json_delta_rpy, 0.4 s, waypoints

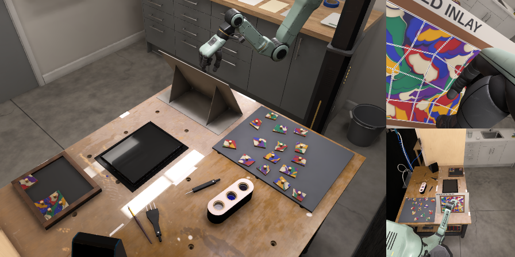R 361 485 174, 1 0 -100, 47 88 1, 17, tips 20 31 149, 20 82 151, 8 52 90, -13 48 80. Base. Camera -328 1589 1027, 42 -59 -69, -81 -58 0

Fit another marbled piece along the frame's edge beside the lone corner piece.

{"arm": {"position": {"x": 3.1, "y": -1.0, "z": -0.5}, "rotation": {"roll": 0.1, "pitch": 0.2, "yaw": 0.0}, "thumb": {"thumb_x": 0.0, "thumb_y": 0.1, "thumb_z": 0.0}, "index": {"index_x": 0.0, "index_y": -0.6, "index_z": 0.0}, "middle": {"middle_x": -0.1, "middle_y": 0.0, "middle_z": -1.3}, "ring": {"ring_x": 0.0, "ring_y": 0.0, "ring_z": -0.3}}, "base": {"forward": -20.8, "left": -0.2, "turn_left": 1.2}}
